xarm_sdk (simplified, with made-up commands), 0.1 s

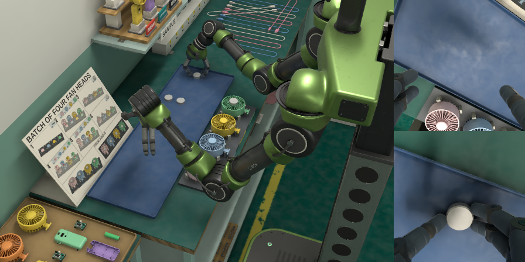R 640 -488 21, -1 0 -100, -91 -42 1, 29, tips 0 -24 145, 12 22 147, -12 21 147. L 581 103 167, 0 0 -100, 42 -91 -1, 103, tips 0 61 146, 12 -59 146, -12 -59 147. Base. Camera -18 1197 1348, 27 -68 -68, -93 -37 0
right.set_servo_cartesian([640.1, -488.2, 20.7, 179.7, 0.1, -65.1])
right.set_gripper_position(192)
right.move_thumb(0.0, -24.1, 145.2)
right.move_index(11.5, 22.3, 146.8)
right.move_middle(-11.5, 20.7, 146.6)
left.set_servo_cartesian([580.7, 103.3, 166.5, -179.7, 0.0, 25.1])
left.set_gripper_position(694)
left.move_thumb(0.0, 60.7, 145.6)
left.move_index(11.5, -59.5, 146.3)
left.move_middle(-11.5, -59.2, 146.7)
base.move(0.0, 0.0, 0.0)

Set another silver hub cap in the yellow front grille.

right.set_servo_cartesian([640.5, -487.1, 25.4, 179.8, 0.2, -65.0])
right.set_gripper_position(86)
right.move_thumb(0.0, -19.0, 143.7)
right.move_index(11.5, 17.0, 145.2)
right.move_middle(-11.5, 16.8, 145.0)
left.set_servo_cartesian([580.7, 103.1, 166.5, -179.7, 0.1, 25.1])
left.set_gripper_position(693)
left.move_thumb(0.0, 60.6, 145.6)
left.move_index(11.5, -59.2, 146.4)
left.move_middle(-11.5, -59.3, 146.3)
base.move(-0.1, -0.1, 0.0)
